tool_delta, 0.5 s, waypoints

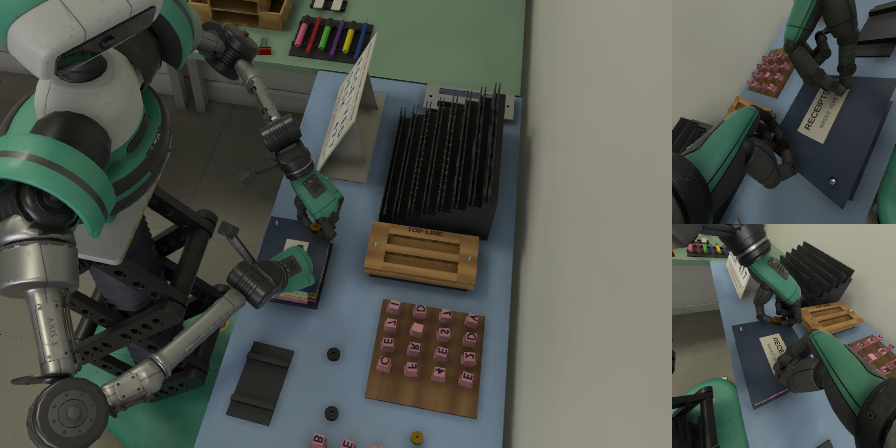R -101 1105 744, -24 91 35, 81 -1 58, 0, tips 16 41 124, 23 50 125, 6 47 122, -10 41 61, -22 40 55. L -36 1121 850, 1 100 1, -71 0 71, 8, tips 19 -30 106, 18 -62 107, 7 -43 69, -10 -40 62, -21 -39 56. Base. Camera 1184, 0 79 61, 100 0 0

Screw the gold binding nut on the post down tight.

R496498506501500501501t500504499i500498500m500502502r500500501l500500500 L499496501501501605502t500501500i499498500m500500500r500500500l500500500 B500500500
